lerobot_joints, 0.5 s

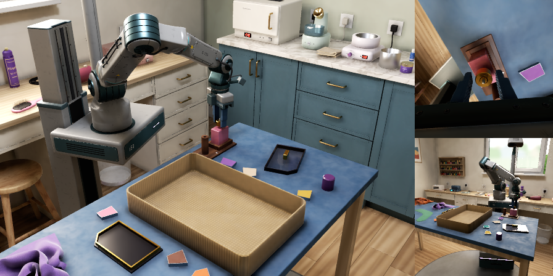R joints 40 51 77 124 -59 61 -160, 428 119 106, 0 0 -100, 77 -63 0, 40. Torso joints 492. Base. Camera 884 -1238 783, -31 83 -46, 94 35 -1
{"j1.pos": 40.4, "j2.pos": 50.7, "j3.pos": 77.2, "j4.pos": 123.9, "j5.pos": -59.5, "j6.pos": 60.6, "j7.pos": -160.2, "grip.pos": 36, "t1.pos": 492.0, "forward.pos": 0.0, "left.pos": 0.0, "turn_left.pos": 0.0}

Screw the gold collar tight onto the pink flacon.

{"j1.pos": 40.6, "j2.pos": 50.7, "j3.pos": 77.2, "j4.pos": 123.9, "j5.pos": -59.4, "j6.pos": 60.6, "j7.pos": -160.2, "grip.pos": 36, "t1.pos": 492.0, "forward.pos": 0.0, "left.pos": -0.1, "turn_left.pos": 0.0}
